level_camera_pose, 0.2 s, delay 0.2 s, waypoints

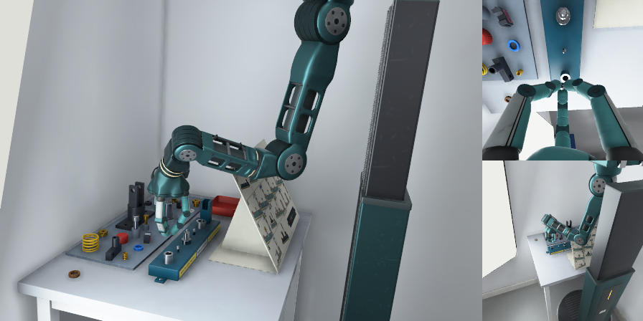R -146 448 1005, 2 100 1, 67 0 -74, 6, tips 0 -12 152, 10 6 152, -9 5 153. Base. Camera 563, 2 25 97, 100 -8 0
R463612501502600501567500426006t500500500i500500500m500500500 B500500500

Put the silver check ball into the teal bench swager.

R464618498500600500571500429000t500508496i489494494m511494493
